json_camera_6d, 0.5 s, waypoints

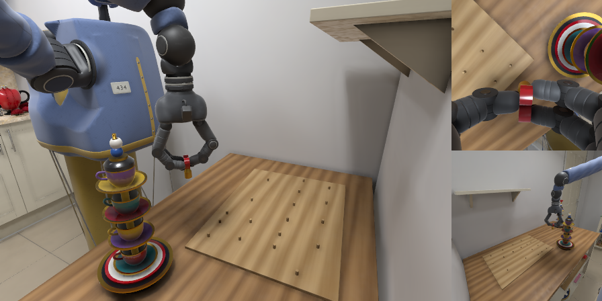R -94 36 583, 2 94 35, -97 11 -22, 7, tips 0 -17 158, 15 13 160, -15 13 160. Base. Camera 475, -1 -94 -35
{"arm": {"position": [-0.094, 0.036, 0.583], "rotation": [0.247, 0.335, -0.909, -0.969, 0.106, -0.224], "gripper": 0.007, "thumb": [0.000, -0.017, 0.158], "index": [0.015, 0.013, 0.160], "middle": [-0.015, 0.013, 0.160]}, "base": [0.000, 0.000, 0.000]}

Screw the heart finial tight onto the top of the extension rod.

{"arm": {"position": [-0.137, -0.029, 0.528], "rotation": [0.733, 0.227, -0.641, -0.680, 0.267, -0.683], "gripper": 0.000, "thumb": [0.000, -0.010, 0.155], "index": [0.015, 0.007, 0.157], "middle": [-0.015, 0.007, 0.157]}, "base": [0.000, 0.000, 0.000]}
